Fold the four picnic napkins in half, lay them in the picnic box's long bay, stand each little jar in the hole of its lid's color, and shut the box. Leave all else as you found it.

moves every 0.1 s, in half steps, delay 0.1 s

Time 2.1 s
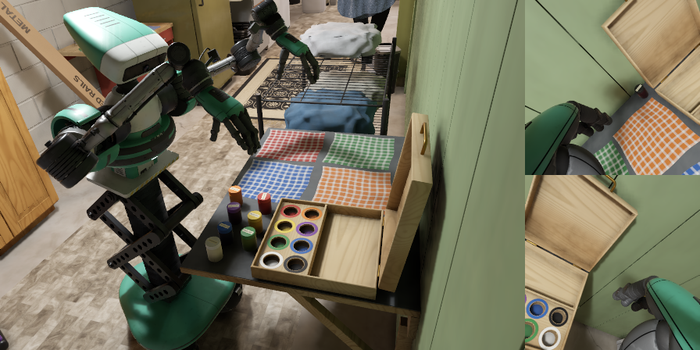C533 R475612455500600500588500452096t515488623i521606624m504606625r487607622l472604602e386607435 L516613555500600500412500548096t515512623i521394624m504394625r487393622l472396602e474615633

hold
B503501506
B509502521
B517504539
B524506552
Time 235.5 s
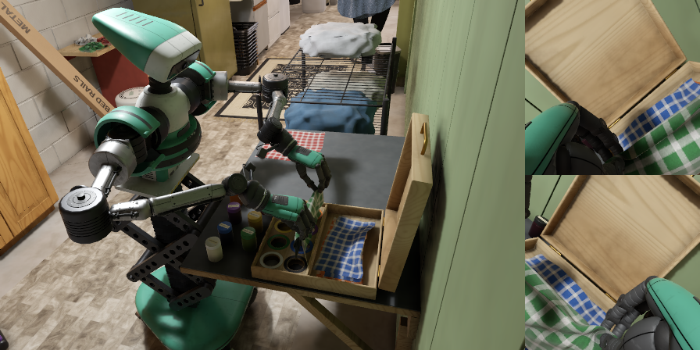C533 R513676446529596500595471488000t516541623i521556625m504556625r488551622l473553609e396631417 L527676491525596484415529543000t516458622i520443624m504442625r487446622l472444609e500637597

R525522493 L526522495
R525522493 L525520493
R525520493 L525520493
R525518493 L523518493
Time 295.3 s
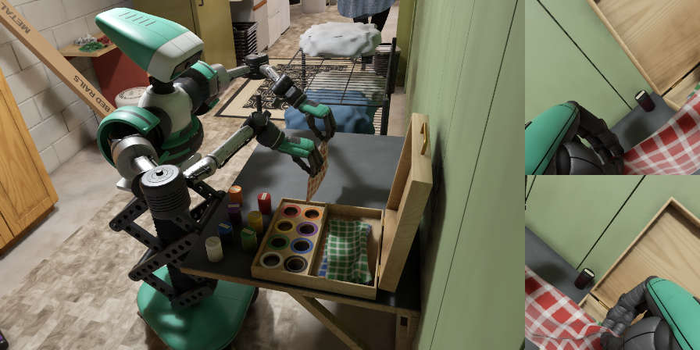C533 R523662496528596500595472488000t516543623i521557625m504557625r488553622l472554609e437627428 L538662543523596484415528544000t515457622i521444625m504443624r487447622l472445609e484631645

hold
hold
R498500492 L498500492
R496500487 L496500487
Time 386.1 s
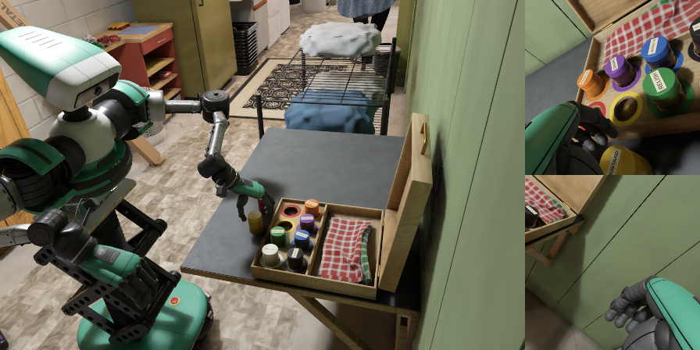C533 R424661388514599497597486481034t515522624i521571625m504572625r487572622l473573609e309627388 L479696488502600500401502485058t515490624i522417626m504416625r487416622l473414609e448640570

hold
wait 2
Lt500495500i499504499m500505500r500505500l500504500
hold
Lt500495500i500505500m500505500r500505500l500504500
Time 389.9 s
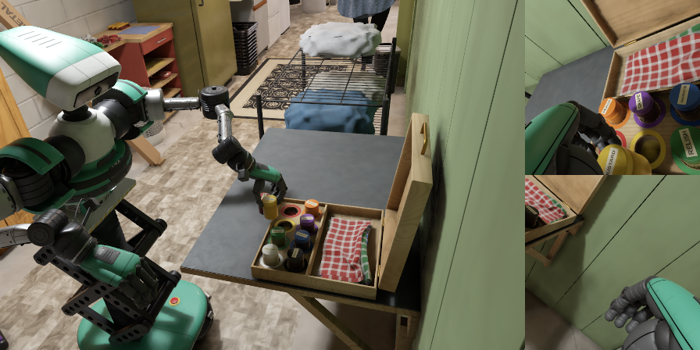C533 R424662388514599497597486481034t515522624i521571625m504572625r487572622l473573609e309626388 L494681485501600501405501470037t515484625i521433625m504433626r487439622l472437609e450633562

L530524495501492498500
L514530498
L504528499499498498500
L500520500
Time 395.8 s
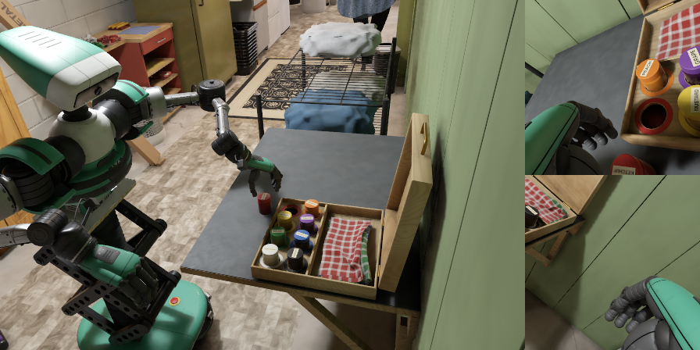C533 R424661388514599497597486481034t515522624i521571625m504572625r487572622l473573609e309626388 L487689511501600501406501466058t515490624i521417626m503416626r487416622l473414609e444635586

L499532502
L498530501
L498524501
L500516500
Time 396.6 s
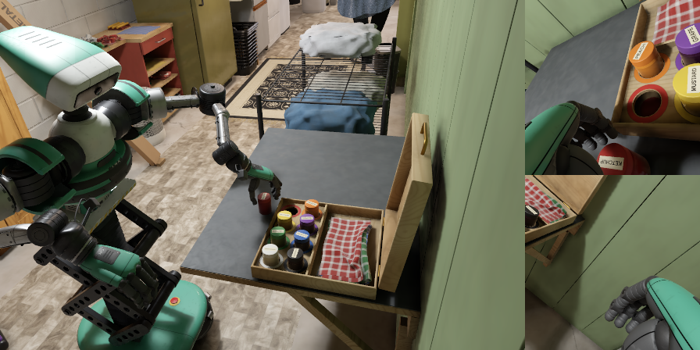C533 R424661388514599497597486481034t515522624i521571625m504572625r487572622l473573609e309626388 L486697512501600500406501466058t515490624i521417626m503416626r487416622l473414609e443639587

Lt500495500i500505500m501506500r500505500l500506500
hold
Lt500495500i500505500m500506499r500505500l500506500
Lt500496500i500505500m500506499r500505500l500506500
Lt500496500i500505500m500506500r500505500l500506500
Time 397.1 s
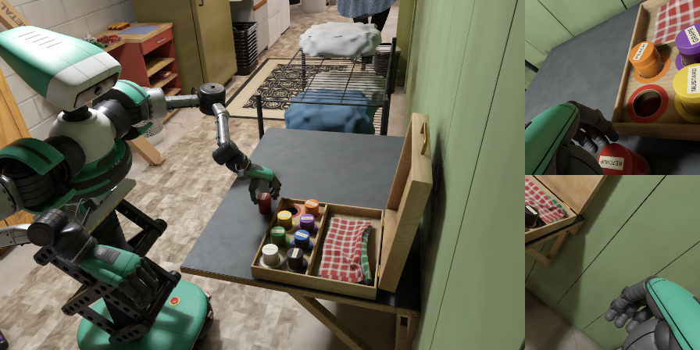C533 R424661388514599497597486481034t515522624i521571625m504572625r487572622l473573609e309626388 L486697512501600500406501466048t515485624i521423626m504423625r487421622l473421609e443639587

Lt500501500i500506500r500505500l500506500
Li500506500m500505500r500506500l500506500
Li500506500m500505500r500506500l500506500
Li500506500m500505500r500506500l500505500
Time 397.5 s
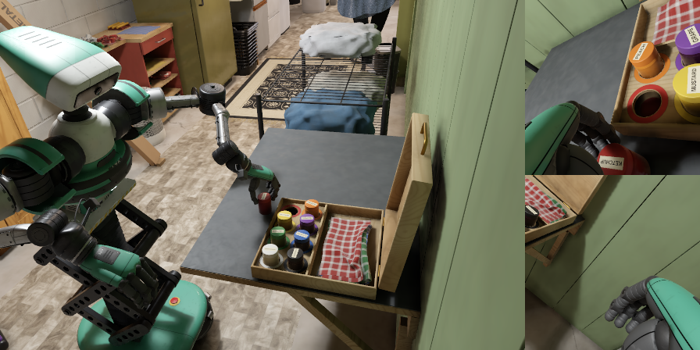C533 R424661388514599497597486481034t515522624i521571625m504572625r487572622l473573609e309626388 L486697512501600500406501466041t515486625i521430626m504429625r487428622l473429609e443639587

Lt500498500i500501500m500501500r500506500l500505500
Lt500492499i500502499r500505500
Lt500487499i500504499m500501499
Lt501485498i500507498m500503498
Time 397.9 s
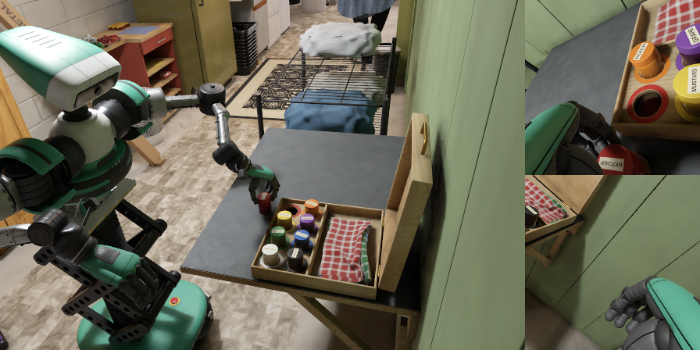C533 R424661388514599497597486481034t515522624i521571625m504572625r487572622l473573609e309626388 L486697512501600500406501466039t515485624i521431626m504430626r487435622l472434609e443639587

Lm500504498
Lt501486498i499510498m500507498r500502500l500502500
Lt501486498
Li499510498
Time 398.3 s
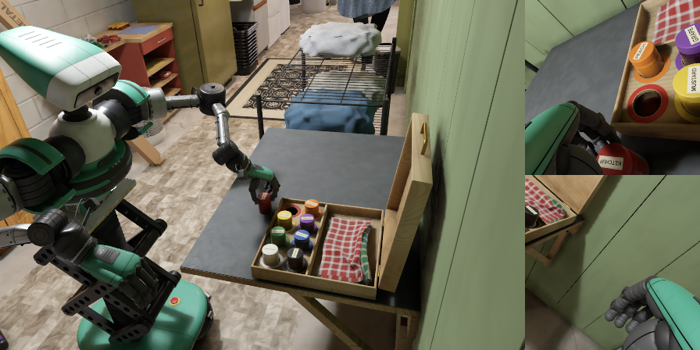C533 R424661388514599497597486481034t515522624i521571625m504572625r487572622l473573609e309626388 L486697512501600500406501466037t515483624i521431626m504431625r487437622l472435609e443639587

Lt501485498
hold
L500496500t501484497
L500492500
L500484500
L500476500
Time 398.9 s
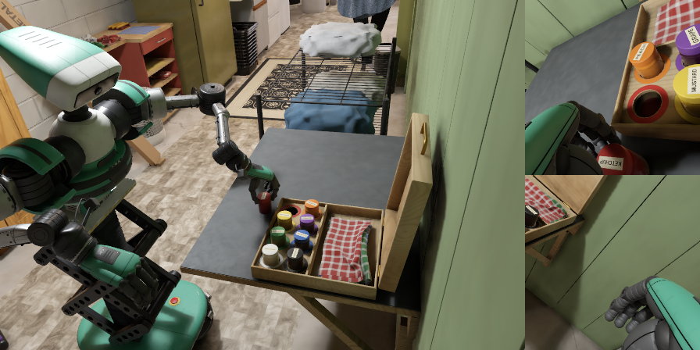C533 R424661388514599497597486481034t515522624i521571625m504572625r487572622l473573609e309626388 L486697512501600500406501466037t515483624i521432626m504431625r487438622l472436609e443639587

L502466499
L502456499e502480499
L505448496e503474497
L514446492e505476494
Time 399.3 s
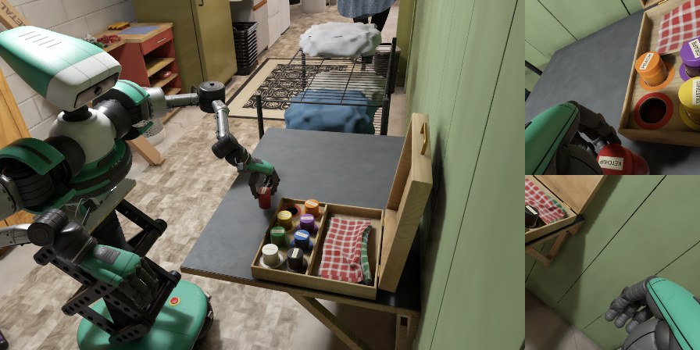C533 R424661388514599497597486481034t515522624i521571625m504572625r487572622l473573609e309626388 L487690512501600500406501466037t515483624i521432626m504431625r487438622l472436609e444636587

L531456485e509482481
L549472475500498500500e513490467
L562486470500496500500e516494454
L567498466500496500500e516498447
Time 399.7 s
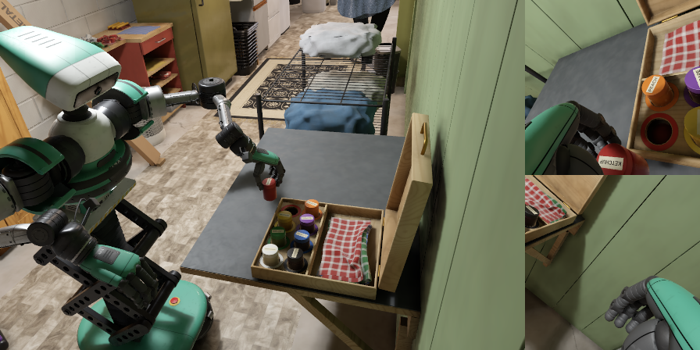C533 R424661388514599497597486481034t515522624i521571625m504572625r487572622l473573609e309626388 L493681509501600500406501466037t515483624i521432626m504431625r487438622l472436609e445632583

L560506470499496498500
L544518479
L527526486
L513530494
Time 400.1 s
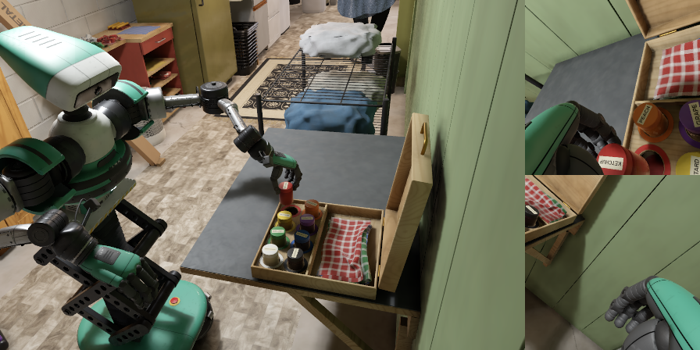C533 R424662388514599497597486481034t515522624i521571625m504572625r487572622l473573609e309626388 L505683503501600500407501463037t515483624i521432626m504431625r487438622l472436609e448633573

L504528499
L500520500
L500512500
hold
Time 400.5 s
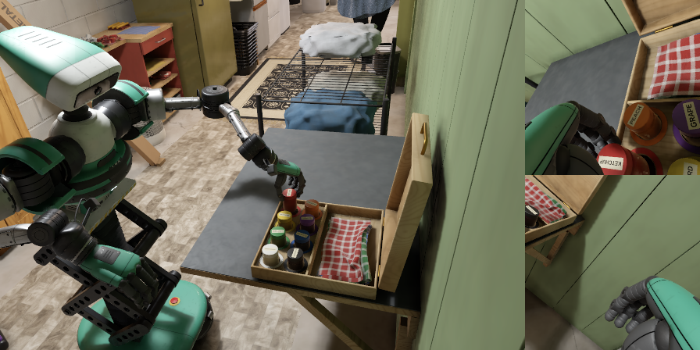C533 R424661388514599497597486481034t515522624i521571625m504572625r487572622l473573609e309626388 L507688502501600500407501463037t515483624i521432626m504431625r487438622l472436609e448636572

Lt500485497
hold
hold
L500498500
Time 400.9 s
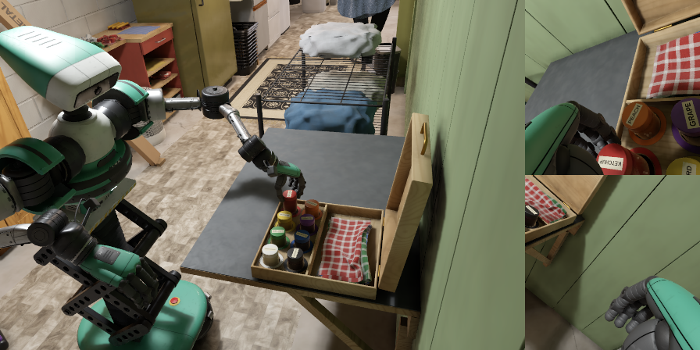C533 R424661388514599497597486481034t515522624i521571625m504572625r487572622l473573609e309626388 L507689502501600500407501463037t515483624i521432626m504431625r487438622l472436609e448636572

L501500498499500502500
L501502498
L501504498499500502500
L502506499
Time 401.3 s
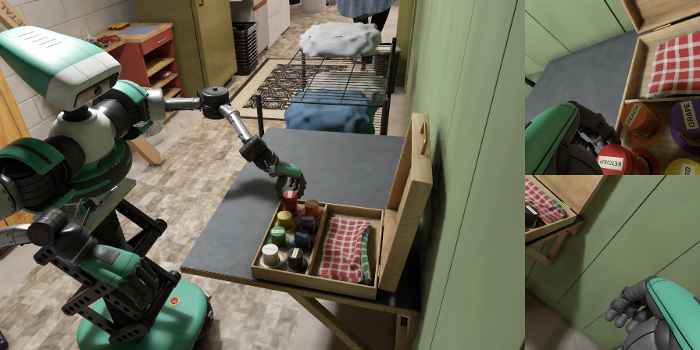C533 R424661388514599497597486481034t515522624i521571625m504572625r487572622l473573609e309626388 L507690501500600500407500463037t515483624i521432626m504431625r487438622l472436609e448636571

L500506500
L500506500
L500504500
hold
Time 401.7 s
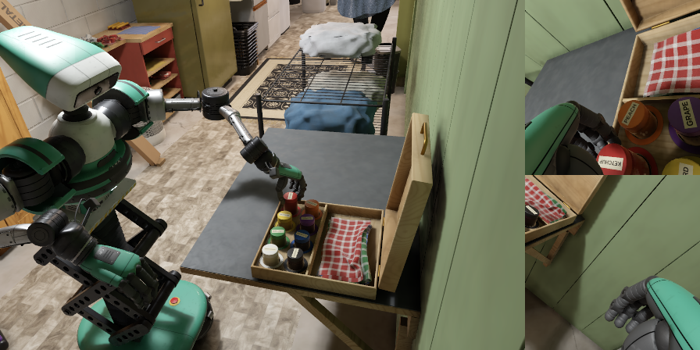C533 R424661388514599497597486481034t515522624i521571625m504572625r487572622l473573609e309626388 L507691501499600499407499463037t515483624i521432626m504431625r487438622l472436609e448637571

hold
hold
L498502501
L498504501
L500508500
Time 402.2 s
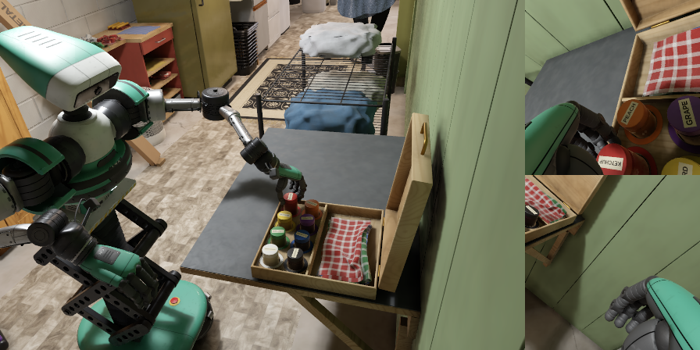C533 R424661388514599497597486481034t515522624i521571625m504572625r487572622l473573609e309626388 L507692501500600499407499463037t515483624i521432626m504431625r487438622l472436609e448637571

L500508500
L500510500
L498508501
L498508501
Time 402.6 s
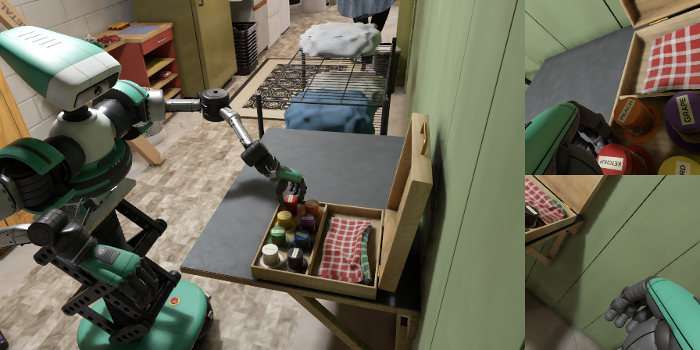C533 R424661388514599497597486481034t515522624i521571625m504572625r487572622l473573609e309626388 L507694501500600499407499463037t515483624i521432626m504431625r487438622l472436609e448638571

L500506500
hold
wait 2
Lt500492499i500505499m500503499
Lt499500500i500501500m500501500
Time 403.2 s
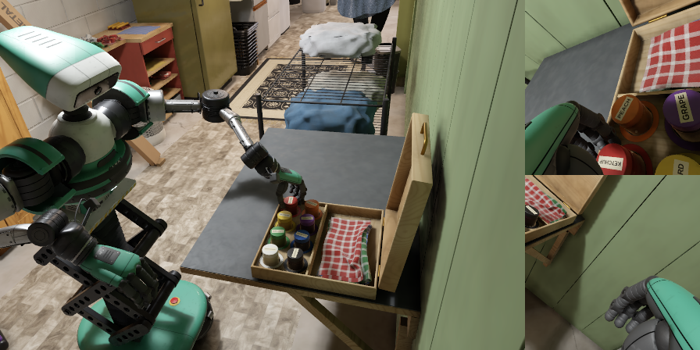C533 R424661388514599497597486481034t515522624i521571625m504572625r487572622l473573609e309626388 L507695501500600499407499463037t515483624i521432626m504431625r487438622l472436609e448639571

Lt500501500i500499500m500499500r500499500l500499500
Lt500501500i500498500m500498500r500498500l500498500
Lt500501500i500497500m500497500r500497500l500497500
Lt500502500i500497500m500497500r500496500l500496500
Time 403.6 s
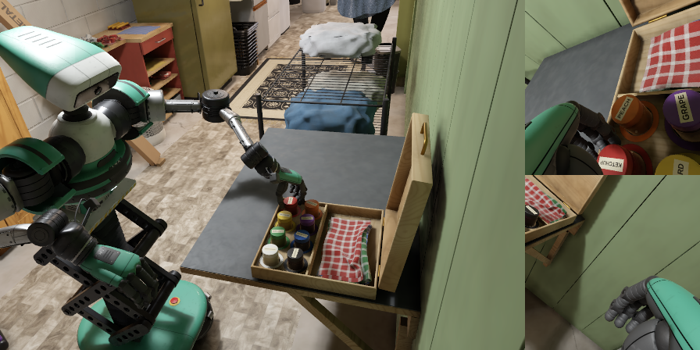C533 R424661388514599497597486481034t515522624i521571625m504572625r487572622l473573609e309626388 L507695501500600499407499463041t515485624i521430626m504429626r487437622l472435609e448639571

Lt500507500i500489500m500490500r500488500l500487500
Li500488500m500489500r500487500l499482500
Lt500503500r500489500l500485500
Lt500499500r500490500
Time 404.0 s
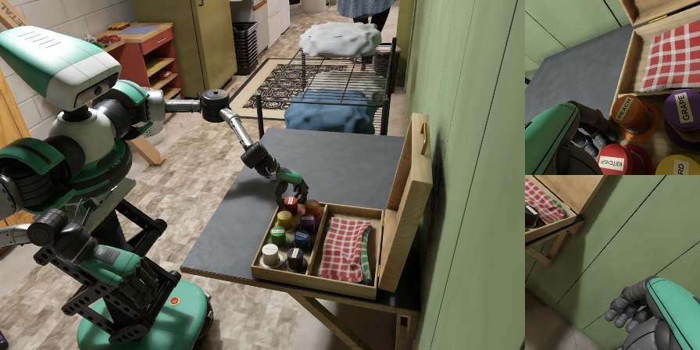C533 R424661388514599497597486481034t515522624i521571625m504572625r487572622l473573609e309626388 L507695501500600499407499463058t514491624i521418626m504418626r487424622l472419609e448639571

Ll501497500
hold
L498498501
L498492501
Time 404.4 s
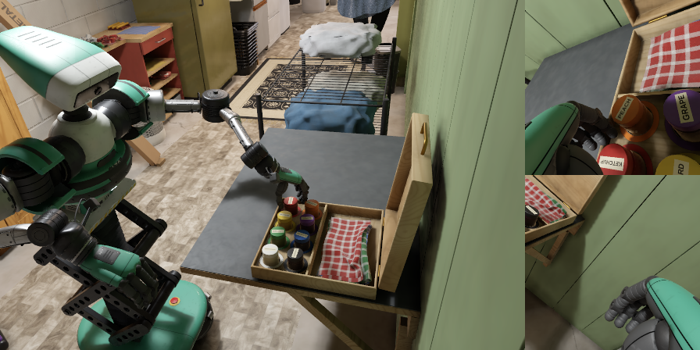C533 R424661388514599497597486481034t515522624i521571625m504572625r487572622l473573609e309626388 L507695501500600499407499463058t515490624i521416626m504417626r487416622l473414609e448639571

L500482500
L500470500e502480499
L500458500
L501448498
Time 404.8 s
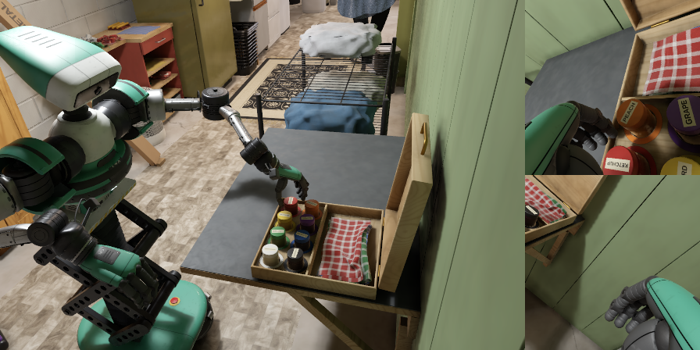C533 R424661388514599497597486481034t515522624i521571625m504572625r487572622l473573609e309626388 L507691501500600499407499463058t515490624i521416626m504417626r487416622l473414609e448637571

L504442493501504496500t501498500m500501500r500501500l500502500
L506434484503510489500t501493500i500502500m500502500
L510426476503514482500t500497500i500501500m500503500r500502500l500502500
L512422469505516480500i500500499m500501500r500503500l500502500e503466489
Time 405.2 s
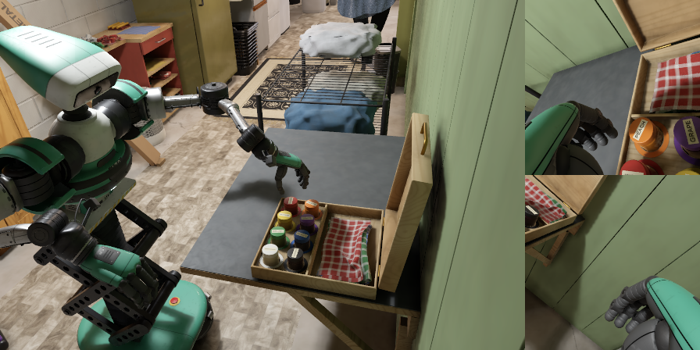C533 R424661388514599497597486481034t515522624i521571625m504572625r487572622l473573609e309626388 L508678499505600500406505467053t515486624i521417626m504418626r487417622l473416609e449632571

L513420467506518477500t500495499i500503499m500503499r500504500l500503500e502464487
L513422467505518476500t500499500i500504500m500503500e500464487
L513420467505520476500t500498500i500505500m500504500r500504500l500503500
L513420467505520476500t500499500i500501500m500501500
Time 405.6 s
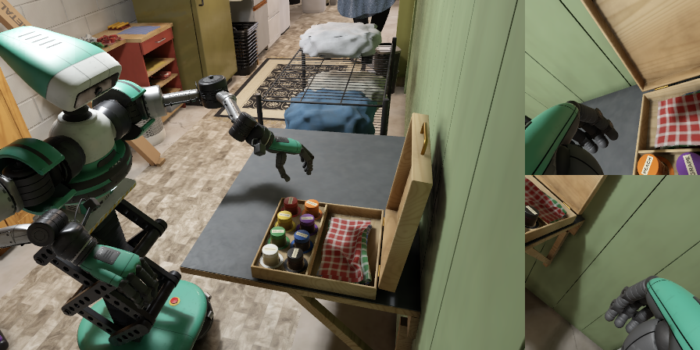C533 R424661388514599497597486481034t515522624i521571625m504572625r487572622l473573609e309627388 L512661492522598503404522480048t515483624i521420625m504421625r487421622l473419609e449625568

L515422466503518476500t500493500i500503500m500501500r500503500l500504500
L517422466503518474500t500501500i499500500
L521424465503518474500t500497500i500503500m500502500r500503500l500503500
L526426461501518475500t500499500m500502500e497474484
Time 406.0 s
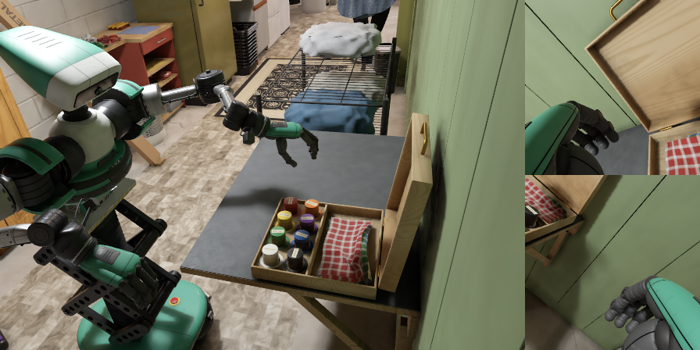C533 R424661388514599497597486481034t515522624i521571625m504572625r487572622l473573609e309626388 L516644485539592502408539494043t515481624i521423625m504423625r487424622l473423609e449620566

L533426457497518476500t500497500i500505500m500505500r500503500l500502500e496472480
L537426454497518474500t500499500i500501500m500501500
L539426453497518474500t500494499i500503499m500502499r500503500l500503500
L540428453495518474500t500498500i500503500m500503500
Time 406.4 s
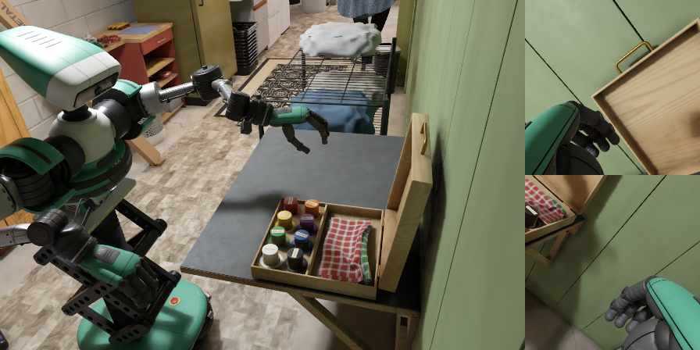C533 R424661388514599497597486481034t515522624i521571625m504572625r487572622l473573609e309626388 L524629475555584495417555505038t515479624i521426625m504426625r488427622l473425609e448614561

L542428452495518474500t500498500i500502500m500502500r500503500l500503500
L540430453494518473500t500501501i500500501
L540430453496518472500i500501500m500501500r500502500l500502500e494486464
L539432455495516474500t500497500i500502500l500502500
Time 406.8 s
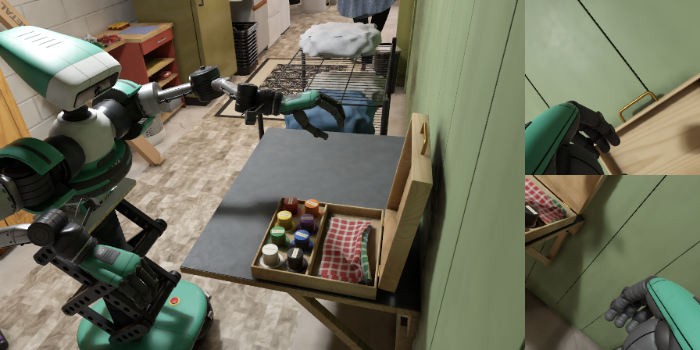C533 R424661388514599497597486481034t515522624i521571625m504572625r487572622l473573609e309626388 L533613465568572485429569514033t515477624i521428625m504428625r488431622l473428609e448612554

L533442463496514478500t500498500m500502500r500501500
L522462475498510486500t500498500m500501500
L514478485497506490500t500493499i500503500m500502500
L507490494t500499500i501500500m501500500
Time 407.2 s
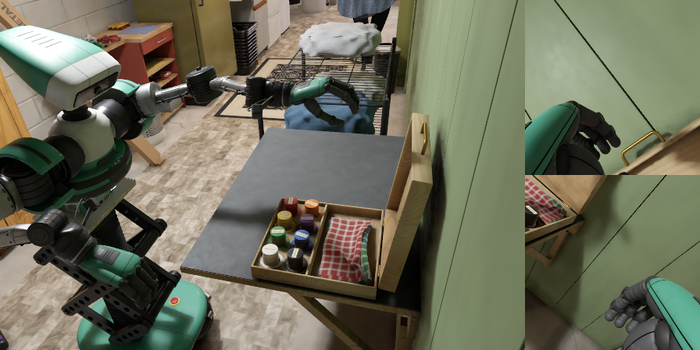C533 R424662388514599497597486481034t515522624i521571625m504572625r487572622l473573609e309626388 L539602458575563478440578519029t515474624i521430625m504430625r488432622l473430609e446610546

Lt500495499i500503500m500502500
Lt500503500i500501500m500502500
hold
hold
hold
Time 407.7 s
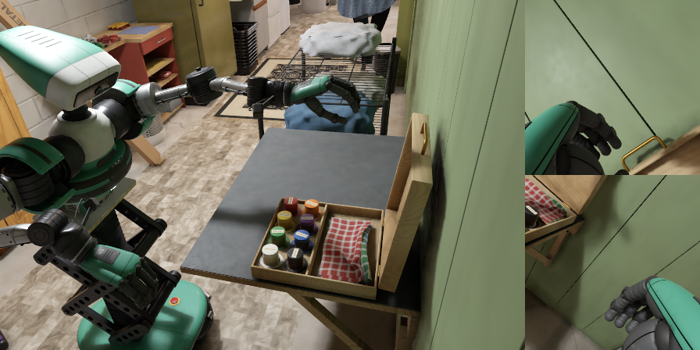C533 R424661388514599497597486481034t515522624i521571625m504572625r487572622l473573609e309626388 L540601457575561477441579518025t515473624i521433625m504432625r488432622l473430609e446610545

L501502502
hold
hold
hold
B502500500
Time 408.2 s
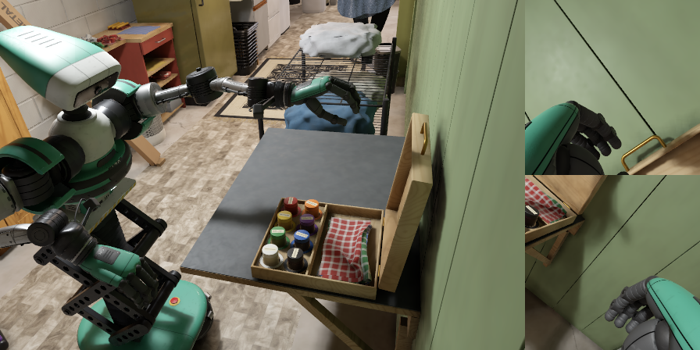C533 R424661388514599497597486481034t515522624i521571625m504572625r487572622l473573609e309626388 L540602457575561477441579518026t515474624i521433625m504432625r488432622l473430609e446611546

B507500500
B515500500
B523500500
B529500500
